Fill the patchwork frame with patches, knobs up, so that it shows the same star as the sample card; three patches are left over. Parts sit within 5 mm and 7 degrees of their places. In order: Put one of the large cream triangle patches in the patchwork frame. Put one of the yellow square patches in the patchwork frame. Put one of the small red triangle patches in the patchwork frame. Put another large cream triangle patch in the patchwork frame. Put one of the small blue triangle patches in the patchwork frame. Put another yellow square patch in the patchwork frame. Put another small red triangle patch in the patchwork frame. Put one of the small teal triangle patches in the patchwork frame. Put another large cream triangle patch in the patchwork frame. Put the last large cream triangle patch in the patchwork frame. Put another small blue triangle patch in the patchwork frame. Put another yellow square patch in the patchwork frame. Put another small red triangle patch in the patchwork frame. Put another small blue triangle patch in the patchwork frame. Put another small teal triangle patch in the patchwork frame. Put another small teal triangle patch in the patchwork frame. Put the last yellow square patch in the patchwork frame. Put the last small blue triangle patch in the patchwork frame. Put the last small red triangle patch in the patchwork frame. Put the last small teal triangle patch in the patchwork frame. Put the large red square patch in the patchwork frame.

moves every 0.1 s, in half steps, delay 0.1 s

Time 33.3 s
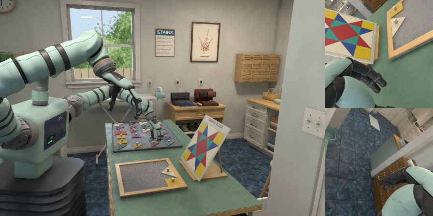C513 R472541414500600500591500459081t513490603i518589604m503590605e392524386 L491620566502600500431501572033t513483605i520438606m505438605e415560622

L481502582499518502500
L487500553501512502500
L493498525
hold
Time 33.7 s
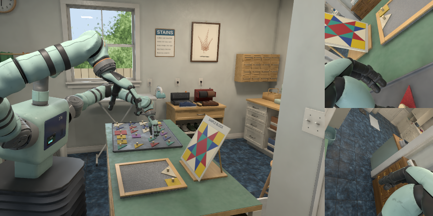C513 R472541414500600500591500459081t513490603i518589604m503590605e392524386 L487621585501600500442501581033t513483605i520438606m505438605e407560626

L498498499
hold
hold
hold
L499496498
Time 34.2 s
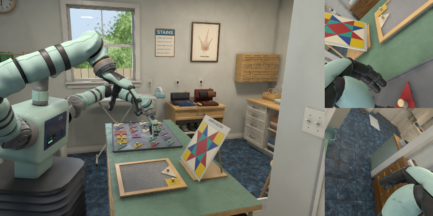C513 R472541414500600500591500459081t513490603i518589604m503590605e392524386 L487621586500600500442500581033t513483605i520438606m505438605e407560626

L497498495
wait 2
L498496499
hold
L498508499t500494500i500507500m500506500
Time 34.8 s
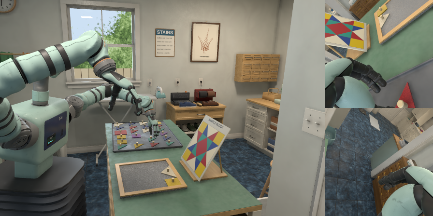C513 R472541414500600500591500459081t513490603i518589604m503590605e392524386 L487621585500600500442500581033t513483605i520438606m505438605e407560626

L498530499e509508496
L498542499i500507500e511512497
L498542499t500495500i500507500m500506500e511516497
L498534499t500496500i500507500m500506500
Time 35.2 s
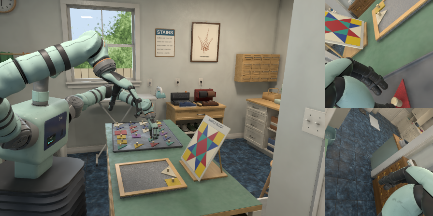C513 R472541414500600500591500459081t513490603i518589604m503590605e392524386 L487626585500600500442500581023t513479605i520444606m505443606e409562626

L498522499t500496500i500507500m500506500
L498510499t500495500m500506500
L496502499t500495500i500503499
Lt500495500
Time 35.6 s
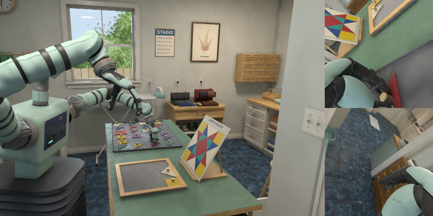C513 R472541414500600500591500459081t513490603i518589604m503590605e392524386 L487633585500600500442500581010t513474605i520452606m505450606e410564625

L498496499t500499499m500501499
Li500503500m500501499
hold
L498488499
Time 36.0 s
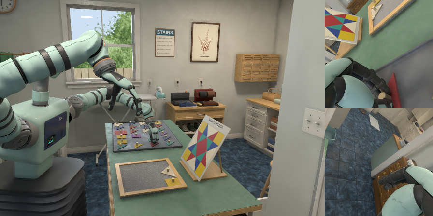C513 R472541414500600500591500459081t513490603i518589604m503590605e392524386 L487633585500600500442500581006t513472604i520453605m505452605e410564625

L498470499t500499500i499501500
L498454499
L496442499
L496450499i500501499
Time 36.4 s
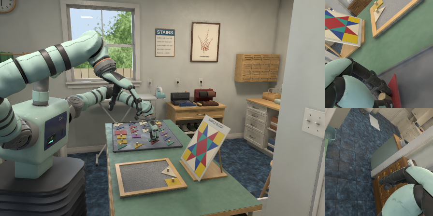C513 R473541414500600500591500459081t513490603i518589604m503590605e392524386 L487628585500600500442500581006t513472604i520455606m505452605e409562626

L498474499
hold
hold
hold
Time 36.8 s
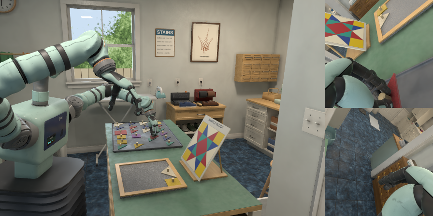C513 R472541414500600500591500458081t513490603i518589604m503590605e392524386 L487621585500600500442500581006t513472604i520455605m505452605e407560626

L501490482500492500500
L505484460500482500500
L510482428501466498500
L516482400501452498500
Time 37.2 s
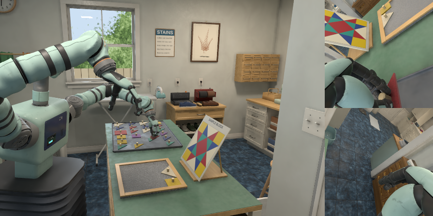C513 R472541414500600500591500458081t513490603i518589604m503590605e392524386 L488620581500600500437500577006t513472604i520455605m505452605e408559625

L517486386499448498500
L519492381499444498500e572490452
L522496379499442498500
L522494379501442496500
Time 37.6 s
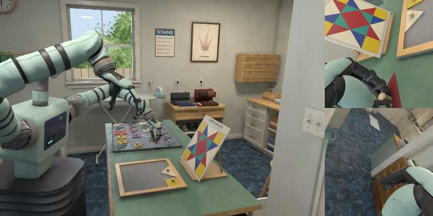C513 R472541414500600500591500458081t513490603i518589604m503590605e392524386 L492618558500600500412500547006t513472604i520455605m505452605e419557618

L522494379501442496500
L520496379501442496500
L520496379501442496500
L522496379501444496500
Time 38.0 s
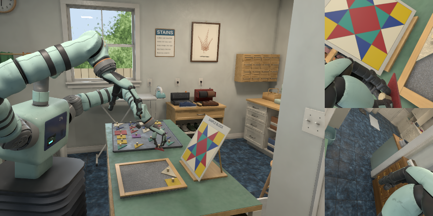C513 R473541414500600500591500459081t513490603i518589604m503590605e392524386 L497618531501600501400501505006t513472604i520455605m505452605e439557597

L521498381503444497500e550492331
L519500383503442497500e530496321
L518514386503446497500
L516530399502452499500
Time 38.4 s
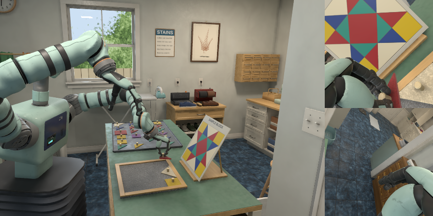C513 R473541414500600500591500458081t513490603i518589604m503590605e392524386 L503618505502600502408503461006t513472604i520455605m505452605e450555561

L510530428501464498500
L503524459501478498500
L499514483
hold
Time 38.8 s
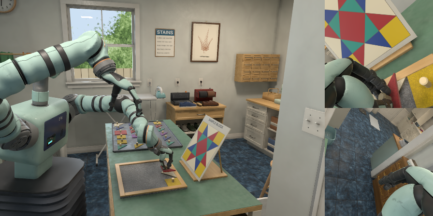C513 R473541413500600501591500458081t513490603i518589604m503590605e392524386 L505624488502600504421504439006t513472604i520455605m505452605e448563534

L497498503
hold
hold
hold
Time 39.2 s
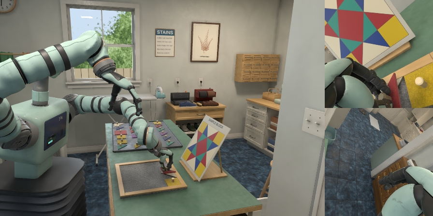C513 R472541414500600500591500459081t513490603i518589604m503590605e392524386 L506625487502600505422504437006t513472604i520455605m505452605e448564532

L496496505
hold
hold
L497498503
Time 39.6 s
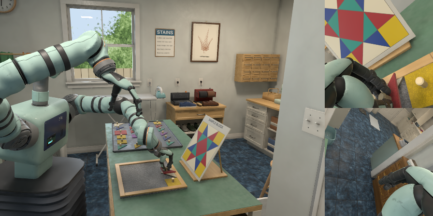C513 R472541414500600501591500458081t513490603i518589604m503590605e392524386 L506625487502600505422505437006t513472604i520455605m505452605e448564533

hold
hold
L498512501
L498528501
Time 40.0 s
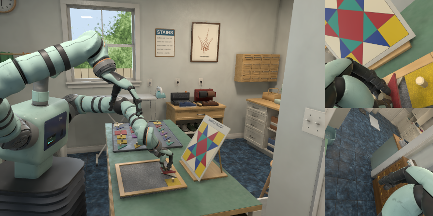C513 R472541414500600500591500459081t513490603i518589604m503590605e392524386 L506626487502600505422504437006t513472604i520455605m505452605e448564533

L497528503
L499520502
L499512502
L501504502
